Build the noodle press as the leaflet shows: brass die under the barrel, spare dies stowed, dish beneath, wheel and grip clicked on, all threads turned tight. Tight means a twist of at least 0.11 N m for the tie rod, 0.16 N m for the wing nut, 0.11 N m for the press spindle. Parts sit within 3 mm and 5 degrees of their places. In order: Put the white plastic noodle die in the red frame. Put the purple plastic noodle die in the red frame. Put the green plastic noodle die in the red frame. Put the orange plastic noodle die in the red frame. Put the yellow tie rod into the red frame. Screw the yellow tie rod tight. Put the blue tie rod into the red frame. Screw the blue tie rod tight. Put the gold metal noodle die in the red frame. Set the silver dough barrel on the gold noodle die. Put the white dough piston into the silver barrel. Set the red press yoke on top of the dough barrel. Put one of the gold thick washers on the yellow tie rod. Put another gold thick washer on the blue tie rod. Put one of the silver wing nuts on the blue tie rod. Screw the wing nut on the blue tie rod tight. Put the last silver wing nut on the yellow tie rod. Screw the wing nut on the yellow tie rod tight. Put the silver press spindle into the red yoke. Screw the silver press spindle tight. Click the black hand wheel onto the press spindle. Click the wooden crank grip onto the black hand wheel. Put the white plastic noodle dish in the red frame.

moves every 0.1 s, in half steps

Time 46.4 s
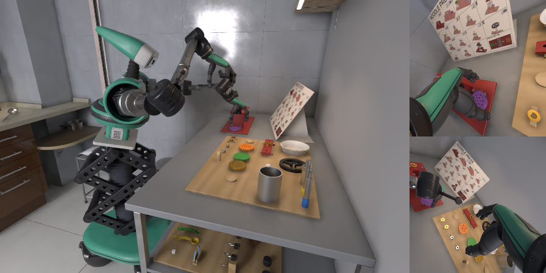C520 R518531508506600502598494519080t515499624i524593626m507594626r490540566l478539560e470534437 L549591563499600501410500456086t515504624i523403625m506403625r490460566l479461560e467552615

R487468468499494502500 L527528471
L509510492
hold
R499498504
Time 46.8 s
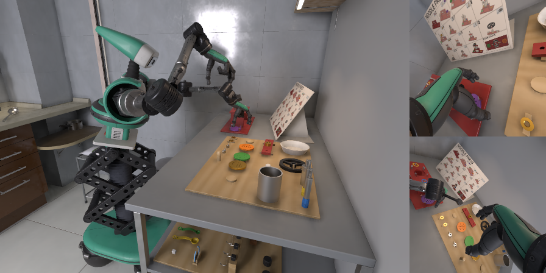C520 R516529505505600501598495521080t515499624i524593626m507594626r490540566l478539560e468534436 L551594560500600501411500455086t515504624i523403625m506403625r490460566l479461560e468554609

L500498500
hold
B500500497
B500500487
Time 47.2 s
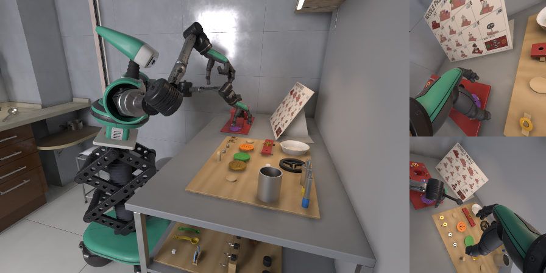C520 R516528505505600501598495520080t515499624i524593626m507594626r490540566l478539560e468533436 L552594559500600500411500455086t515504624i523403625m506403625r490460566l479461560e469554609

B500500472
B501500457
B501500445
B501500435
